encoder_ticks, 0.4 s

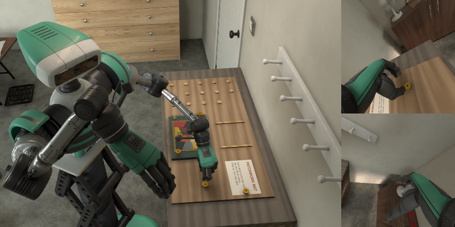R joints 120 43 -66 65 -103 106 -160, 507 -305 691, 0 0 -100, 100 0 0, 96, tips 15 -12 123, 21 106 124, 4 106 125, -13 107 122, -28 104 102. L joints 20 49 -35 102 62 -55 -19, 452 195 107, -1 1 -100, -68 73 1, 34, tips 15 -22 124, 24 -71 125, 6 -71 125, -10 -40 66, -22 -39 60. Torso joints 442. Base. Camera 797 -716 1319, -36 66 -66, 89 45 -4
3417,2534,1300,2789,873,3250,222,96,15,-12,123,21,106,124,4,106,125,-13,107,122,-28,104,102,2272,2611,1648,3207,2758,1426,1829,34,15,-22,124,24,-71,125,6,-71,125,-10,-40,66,-22,-39,60,442,0,0,2048

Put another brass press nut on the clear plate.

3418,2533,1300,2788,873,3250,222,96,15,-12,123,21,106,124,4,106,125,-13,107,122,-28,104,102,2184,2550,1696,3282,2397,1380,2295,34,15,-23,124,24,-71,125,6,-72,125,-10,-40,66,-21,-39,60,441,0,0,2048
